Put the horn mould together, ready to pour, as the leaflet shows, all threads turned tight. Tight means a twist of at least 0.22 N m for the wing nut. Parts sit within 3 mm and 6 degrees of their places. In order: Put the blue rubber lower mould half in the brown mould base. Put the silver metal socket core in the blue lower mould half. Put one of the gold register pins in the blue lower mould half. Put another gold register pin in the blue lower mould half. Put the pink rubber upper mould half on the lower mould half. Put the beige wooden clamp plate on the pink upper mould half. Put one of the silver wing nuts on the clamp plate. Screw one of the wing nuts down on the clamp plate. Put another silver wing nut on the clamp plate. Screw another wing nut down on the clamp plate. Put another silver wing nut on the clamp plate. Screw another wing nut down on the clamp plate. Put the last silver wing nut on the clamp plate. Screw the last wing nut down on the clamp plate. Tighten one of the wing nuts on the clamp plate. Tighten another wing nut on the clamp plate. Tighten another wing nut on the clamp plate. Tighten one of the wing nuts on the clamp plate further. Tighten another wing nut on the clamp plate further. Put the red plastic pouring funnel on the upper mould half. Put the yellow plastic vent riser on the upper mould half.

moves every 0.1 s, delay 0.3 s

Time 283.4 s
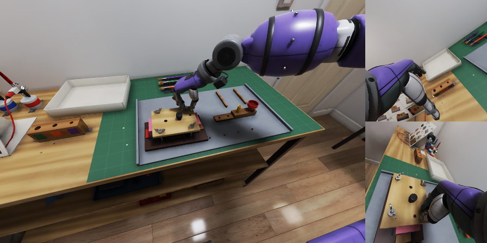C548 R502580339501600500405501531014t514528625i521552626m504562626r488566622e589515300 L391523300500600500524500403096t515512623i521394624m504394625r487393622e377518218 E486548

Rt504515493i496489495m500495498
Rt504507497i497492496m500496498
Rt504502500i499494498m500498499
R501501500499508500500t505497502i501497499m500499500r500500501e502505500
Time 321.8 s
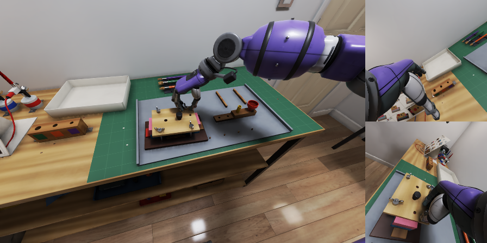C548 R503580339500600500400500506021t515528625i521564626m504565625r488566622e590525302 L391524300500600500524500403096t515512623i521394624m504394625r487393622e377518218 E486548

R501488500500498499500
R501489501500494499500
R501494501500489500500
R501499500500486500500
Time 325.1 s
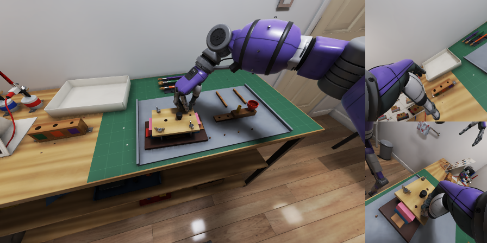C548 R504580339500600499408500461003t515538625i521552626m504561626r487556623e581529306 L391524300500600500524500403096t515512623i521394624m504394625r487393622e377518218 E486548

R498501502500521501500t509537481i500492496r502487494
Ri500494497
R499501502t510535482i500503502m501490496
hold
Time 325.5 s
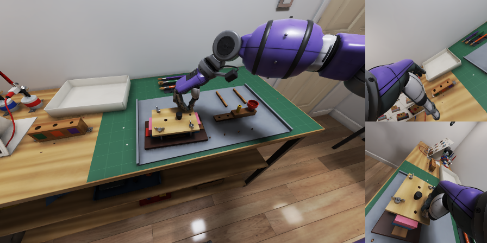C548 R503580338500600500400500503000t511538624i520541621m504559625r487560624e589525302 L391523300500600500524500403096t515512623i521394624m504394625r487393622e377518218 E486548

Rt508527488i500502501m501492497r501490496
Rt502509497i500501500m500497499r500496499
Rt500499500i500500499m499500500r500501500
Rt500499500i500502500m499502500r500501500
Rt501499500m500503500r500502500
Rt501499500i501504501m500503500r500502500
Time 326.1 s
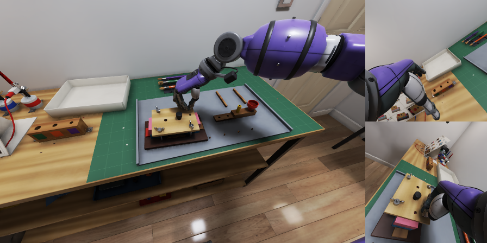C548 R503580338499600500400500506000t511537624i520541620m504559625r487561624e590525302 L391523300500600500524500403096t515512623i521394624m504394625r487393622e377518218 E486548

Rt502495500i501512503m500506500r500505499
Rt503492499i501520504m500507500
Rt503494499i501527506m500505500r500503498
Rt502498500i501532507m500501500r500500499
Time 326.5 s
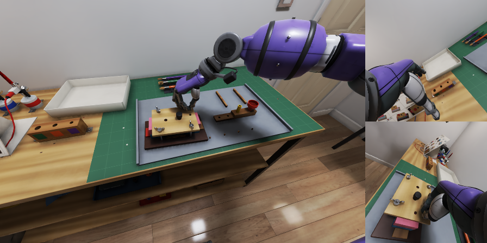C548 R503580338500600499400500507002t511534625i520541619m504562625r487563624e590525302 L391523300500600500524500403096t515512623i521394624m504394625r487393622e377518218 E486548

Ri500512503m500497501
Ri500499501r500499500
R501499500
R500493500t501500500i500495500
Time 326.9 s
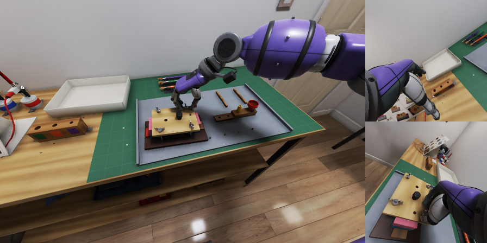C548 R503580339500600499400500507026t514528624i521570625m504568625r487566622e590525301 L391523300500600500524500403096t515512623i521394624m504394625r487393622e377518218 E486548

R500486500
R500483500
R500484500
R500490500
